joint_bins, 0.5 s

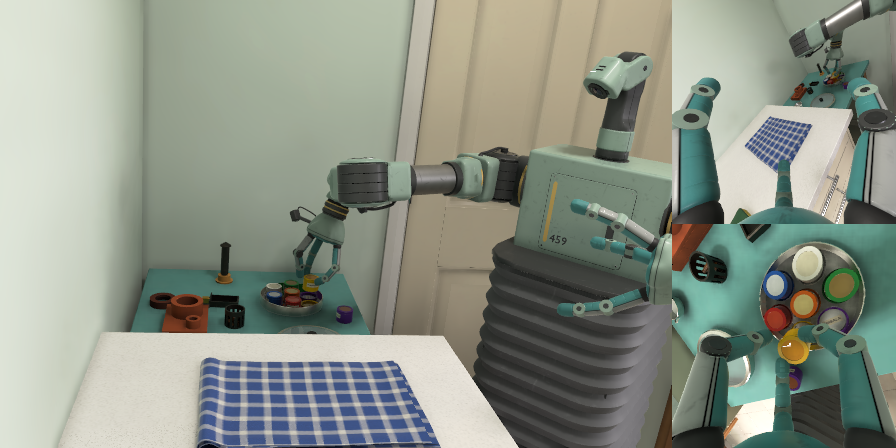R joints 92 14 104 128 -29 -111 85, 277 -541 889, 35 -10 -93, -90 23 -36, 36, tips 0 -23 145, 25 12 146, -25 12 146. L joints 55 47 -29 105 -70 72 -154, 476 117 1184, 5 -100 -8, -100 -4 -3, 142, tips 0 82 147, 71 -41 147, -71 -41 147. Torso joints 347. Base. Camera 1366 373 1455, -75 -59 -29, -63 77 9

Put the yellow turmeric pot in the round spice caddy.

128 129 129 127 128 129 128 38 128 128 128 128 128 128 128 128 128 128 128 128 128 128 128 128 255 128 128 128 128 128 128 128 128 128 128 128 128 128
